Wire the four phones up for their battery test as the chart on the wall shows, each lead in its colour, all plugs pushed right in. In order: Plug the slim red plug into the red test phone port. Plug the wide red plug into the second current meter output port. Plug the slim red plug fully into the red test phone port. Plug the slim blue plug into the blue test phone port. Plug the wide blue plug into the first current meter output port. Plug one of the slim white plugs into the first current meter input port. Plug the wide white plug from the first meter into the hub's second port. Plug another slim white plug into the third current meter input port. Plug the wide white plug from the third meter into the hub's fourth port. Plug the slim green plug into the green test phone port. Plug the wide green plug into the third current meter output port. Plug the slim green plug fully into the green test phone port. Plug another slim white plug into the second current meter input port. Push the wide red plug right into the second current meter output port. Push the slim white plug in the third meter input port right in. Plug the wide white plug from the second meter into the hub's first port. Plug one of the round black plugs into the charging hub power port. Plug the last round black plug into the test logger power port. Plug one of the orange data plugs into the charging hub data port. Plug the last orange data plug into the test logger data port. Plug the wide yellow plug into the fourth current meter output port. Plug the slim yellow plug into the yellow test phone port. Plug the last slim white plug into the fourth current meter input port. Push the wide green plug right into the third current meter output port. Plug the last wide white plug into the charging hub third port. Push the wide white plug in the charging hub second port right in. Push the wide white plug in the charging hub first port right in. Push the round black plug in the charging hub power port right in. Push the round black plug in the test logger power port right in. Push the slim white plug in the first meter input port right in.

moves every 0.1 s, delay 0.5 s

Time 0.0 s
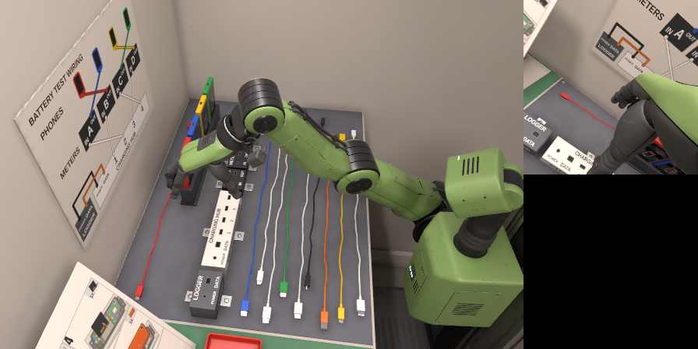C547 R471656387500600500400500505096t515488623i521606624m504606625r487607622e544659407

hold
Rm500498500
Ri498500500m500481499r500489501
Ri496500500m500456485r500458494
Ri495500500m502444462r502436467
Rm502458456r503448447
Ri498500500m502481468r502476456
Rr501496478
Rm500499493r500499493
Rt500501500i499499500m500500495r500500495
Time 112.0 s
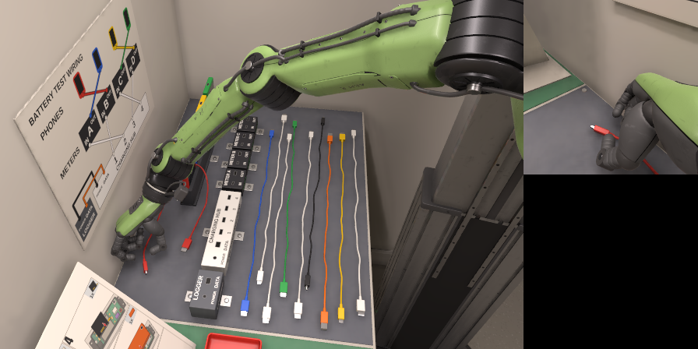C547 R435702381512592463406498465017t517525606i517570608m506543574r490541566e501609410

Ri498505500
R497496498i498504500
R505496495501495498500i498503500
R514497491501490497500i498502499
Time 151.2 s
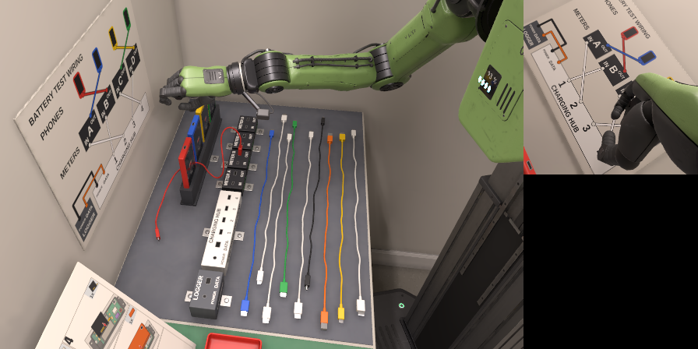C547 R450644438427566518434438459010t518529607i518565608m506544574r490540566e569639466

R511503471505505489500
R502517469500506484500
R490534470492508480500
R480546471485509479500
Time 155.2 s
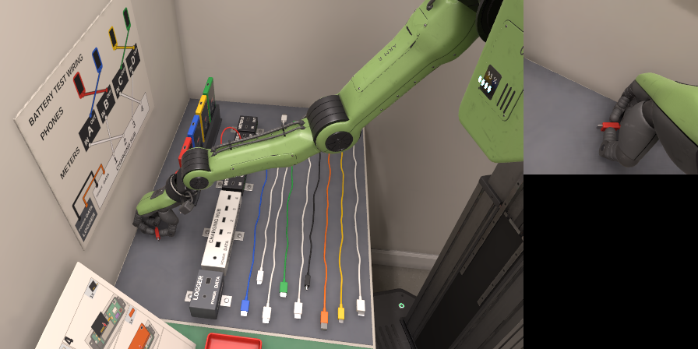C547 R438708400497599484401500517002t518534607i519559608m506544574r490540566e533638415

Rm500500497r500500497
Rt500507498i501493497m500500497r500500497
Rm500500497
Rm500500497r500500497
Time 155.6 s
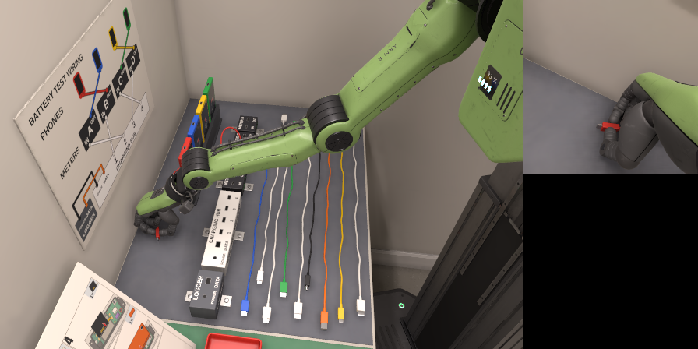C547 R438708400497599484401500517001t517534606i519556608m506544574r490540566e533638415

Rt501507497i502492496m500500497r500501497
R500499497498501501500
R499497489495504503500m500500497r500501497
R499496484492506504500
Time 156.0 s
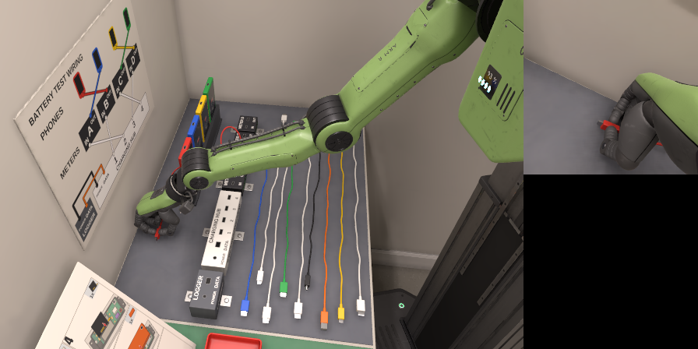C547 R438708400497599484401500517000t518535605i519555607m507544570r490540562e533638415

R499496486491508501500
R499498489491509499500i500493496m500501498r500501499
R499498490491509498500
R499499491491509498500
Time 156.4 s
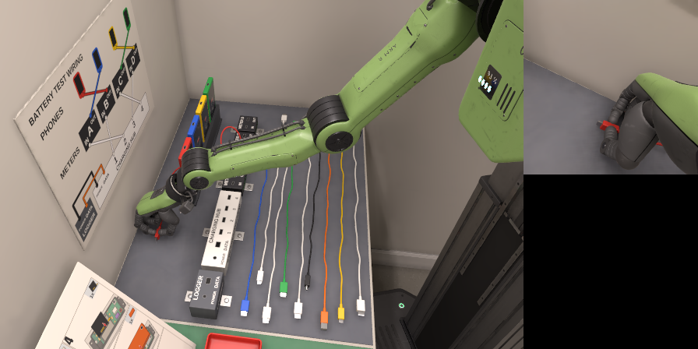C547 R438708400497598483402500517000t518536606i520554608m507544566r490541558e533639415

R499498491491509498500
R499498491491509497500
R499499490491510495500
R499500489490511494500
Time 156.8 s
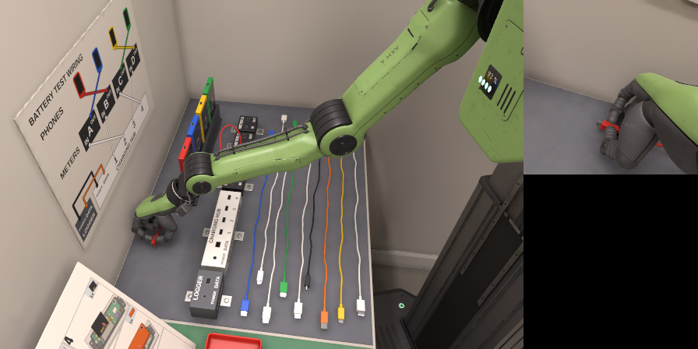C547 R437707394492595471404500528000t518536606i520554608m507544564r490542556e534639414

R499500489490512494500
R499499489491512493500
R500499489491511493500
R498499490492512493500
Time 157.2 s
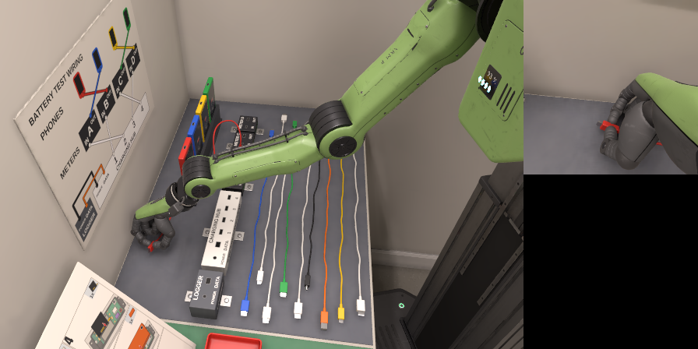C547 R437706390490591460409508540000t518536606i520554608m507545563r490543556e534639412

R499501494493513492500
R498500497493513492500
R499501499494513491500
R498499500495511492500
